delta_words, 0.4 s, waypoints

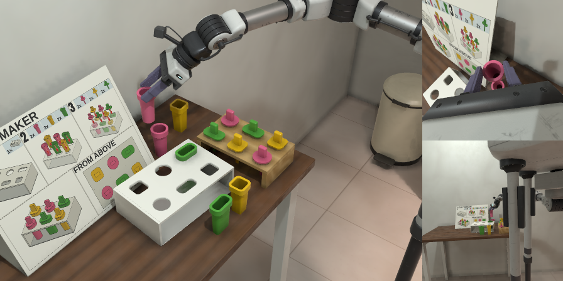R -165 794 1126, -74 67 -9, -12 0 99, 45. Base. Camera 998, 0 65 76, 100 1 0

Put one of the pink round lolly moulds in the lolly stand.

R right 41 down 5 near 142 tipaway 0 close 13 B500500500
